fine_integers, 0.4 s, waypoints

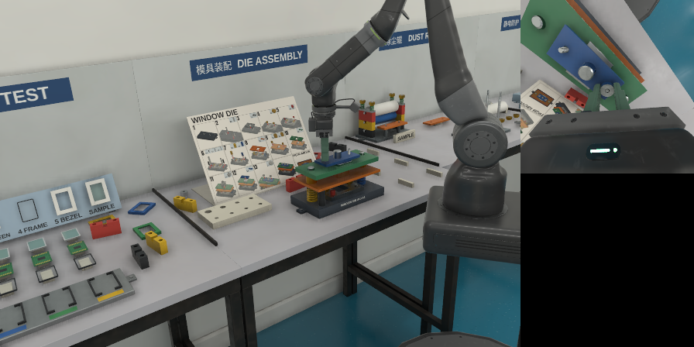R 464 -54 157, 0 0 -100, -24 97 0, 23. Base. Camera 127 1200 600, 38 -86 -35, -92 -38 -7
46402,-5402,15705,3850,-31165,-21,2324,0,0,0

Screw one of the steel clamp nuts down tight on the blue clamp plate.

46356,-5403,15661,3849,-31156,-23,3424,8,-7,0
